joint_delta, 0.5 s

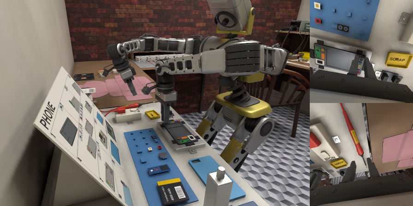R joints 93 30 -93 75 -71 102 -127, 465 -157 87, -34 4 -94, -11 -99 0, 33. L joints 100 25 -107 104 95 -80 -109, 411 80 39, 1 7 -100, -10 -99 -7, 17. Torso joints 318. Base. Camera 743 719 409, -38 -84 -39, -91 41 0

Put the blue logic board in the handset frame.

L507581486436539493591553 B500500500
